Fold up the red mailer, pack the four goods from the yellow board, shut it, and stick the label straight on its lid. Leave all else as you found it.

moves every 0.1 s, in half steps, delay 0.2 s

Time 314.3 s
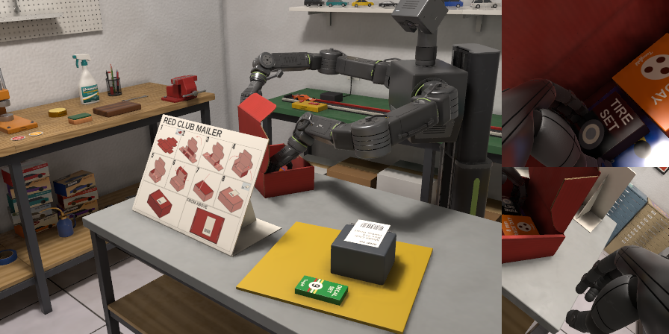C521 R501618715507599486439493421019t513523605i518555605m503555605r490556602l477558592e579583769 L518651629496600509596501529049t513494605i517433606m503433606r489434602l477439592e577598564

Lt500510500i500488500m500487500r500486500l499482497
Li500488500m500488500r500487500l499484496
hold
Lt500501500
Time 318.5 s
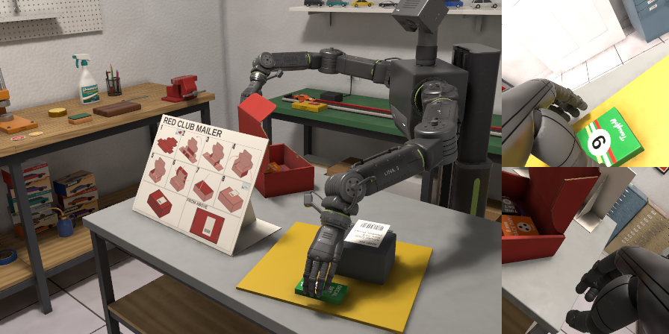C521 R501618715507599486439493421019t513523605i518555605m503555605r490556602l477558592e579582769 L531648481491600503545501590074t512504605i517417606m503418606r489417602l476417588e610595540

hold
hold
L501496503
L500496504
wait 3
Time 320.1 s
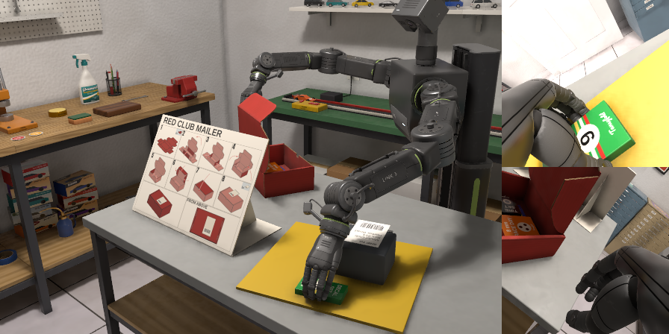C521 R501618715507599486439493421019t513523605i518555605m503555605r490556602l477558592e579582769 L530653481491600503546502589051t513495605i517431606m503432606r489432603l477424591e609596541

L501496503t501471495i500512499m500506499r500503499
L501490503t500472495i500515498m500509499l500500499
L501482503i500516498m500510499l500503500
L502460501
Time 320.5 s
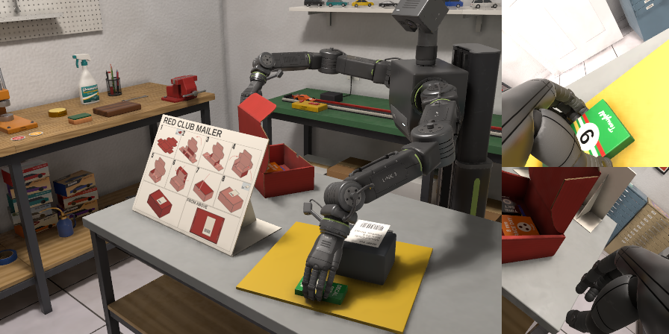C521 R501618715507599486439493421019t513523605i518555605m503555605r490556602l477558592e579582769 L530653481491600503546502589049t514492605i517430606m503430605r490430602l477432592e609597541

L502438501t500472494
L504414502
L503406504
L503428504
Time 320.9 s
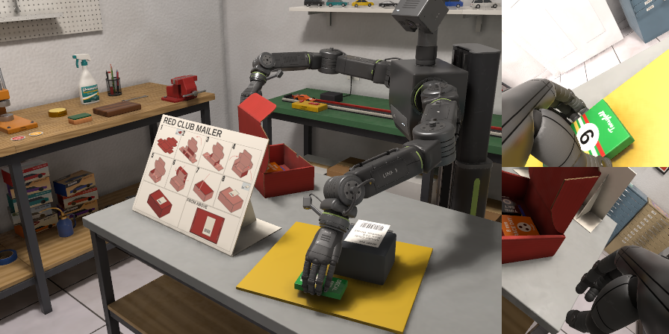C521 R501618715507599486439493421019t513523605i518555605m503555605r490556602l477558592e579582769 L530650481491600503546502589049t513492605i518430605m503430606r489431602l477434591e609595540

L504460502
hold
hold
hold
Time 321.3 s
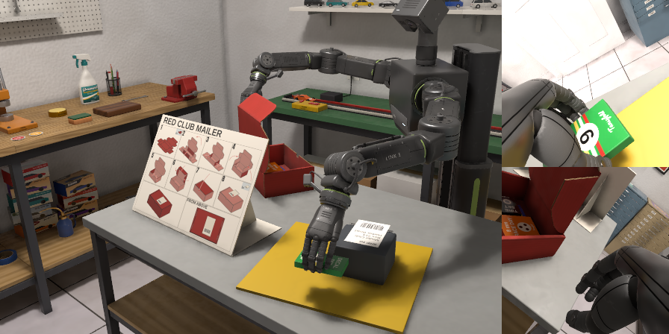C521 R501618715507599486439493421019t513523605i518555605m503555605r490556602l477558592e579582769 L530636481491600503546502589049t513492605i518430605m503430606r489430602l477434591e611592540

hold
L505458516500502500500
L511424535503506499500
L525422575504512497500
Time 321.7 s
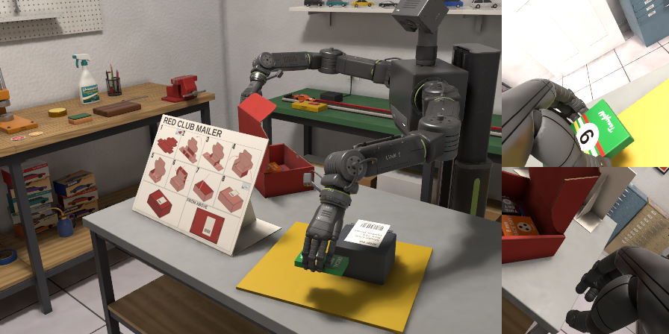C521 R501618715507599486439493421019t513523605i518555605m503555605r490556602l477558592e579582769 L530636481491600503546502589049t513492605i518430605m503430606r489430602l477434591e611591540

L540450612506518496500
L548478641507522495500
L553490652508522493500t499473495m501510498r500504500
L552492654510524494500
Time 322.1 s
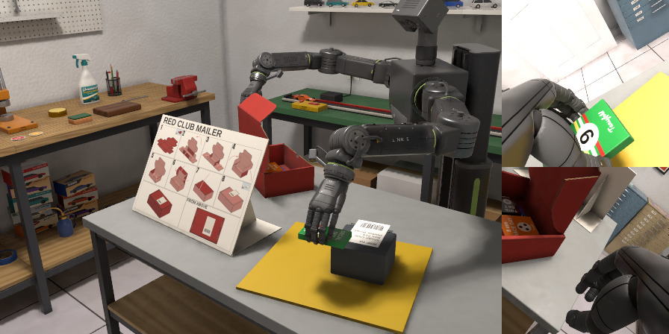C521 R501618715507599486439493421019t513523605i518555605m503555605r490556602l477558592e579582769 L533626491492600505551500586049t513491605i518430605m503430606r489430602l477434591e620589537

L552492654511524492500
L551492656511524492500e551500497
L551494656511524492500e539504497
L547494656510526494500e528504498
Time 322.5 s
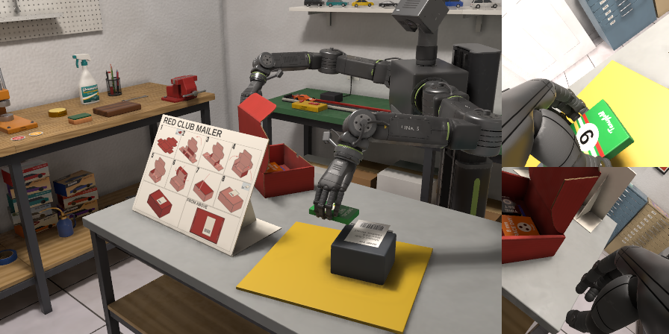C521 R501618715507599486439493421019t513523605i518555605m503555605r490556602l477558592e579582769 L543624519497600509563495578049t513492605i518430605m504430606r489430602l477435591e634588535

L539496654512530495500e513502497
L524496653513534496500e494500499
L509498655514538498500
L491500655513544502500
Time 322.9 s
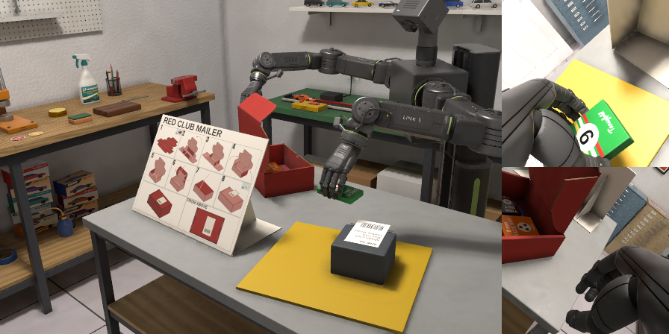C521 R501618715507599486439493421019t513523605i518555605m503555605r490556602l477558592e579582769 L550623545501599514574490567049t512492605i518430605m504430606r489430602l477435591e640589535

L478502655513548505500
L466504655514552507500
L457506655516554508500
L453506655518556509500
